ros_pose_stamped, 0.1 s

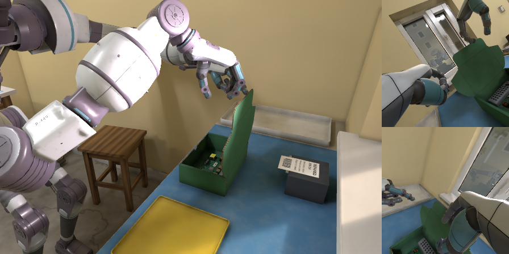R 775 186 291, 3 22 -97, 89 43 13, 42, tips 22 22 154, 29 85 155, 6 84 155. L 742 426 188, 52 -17 -83, -79 27 -55, 0, tips 45 -96 117, 40 -136 150, 7 -50 80. Base. Camera 1018 -507 554, -39 80 -46, 90 44 1
right_pose: {position: {x: 0.7752, y: 0.1865, z: 0.2913}, orientation: {x: -0.523, y: -0.845, z: -0.104, w: 0.044}}
right_gripper: {position: 0.0415}
right_thumb: {thumb_x: 0.0216, thumb_y: 0.0223, thumb_z: 0.1538}
right_index: {index_x: 0.0294, index_y: 0.0845, index_z: 0.1549}
right_middle: {middle_x: 0.0058, middle_y: 0.0839, middle_z: 0.1546}
left_pose: {position: {x: 0.7422, y: 0.4262, z: 0.1880}, orientation: {x: -0.559, y: 0.778, z: -0.231, w: 0.171}}
left_gripper: {position: 0.0000}
left_thumb: {thumb_x: 0.0446, thumb_y: -0.0956, thumb_z: 0.1173}
left_index: {index_x: 0.0400, index_y: -0.1364, index_z: 0.1495}
left_middle: {middle_x: 0.0074, middle_y: -0.0503, middle_z: 0.0801}
base: {forward: 0.0000, left: 0.0000, turn_left: 0.000}

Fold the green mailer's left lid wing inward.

right_pose: {position: {x: 0.7977, y: 0.1888, z: 0.3076}, orientation: {x: -0.596, y: -0.791, z: -0.120, w: 0.078}}
right_gripper: {position: 0.0298}
right_thumb: {thumb_x: 0.0216, thumb_y: 0.0333, thumb_z: 0.1538}
right_index: {index_x: 0.0294, index_y: 0.0820, index_z: 0.1549}
right_middle: {middle_x: 0.0058, middle_y: 0.0823, middle_z: 0.1547}
left_pose: {position: {x: 0.7653, y: 0.4109, z: 0.1890}, orientation: {x: -0.558, y: 0.778, z: -0.229, w: 0.173}}
left_thumb: {thumb_x: 0.0452, thumb_y: -0.0965, thumb_z: 0.1172}
left_middle: {middle_x: 0.0074, middle_y: -0.0503, middle_z: 0.0800}
base: {forward: 0.0000, left: 0.0001, turn_left: 0.000}
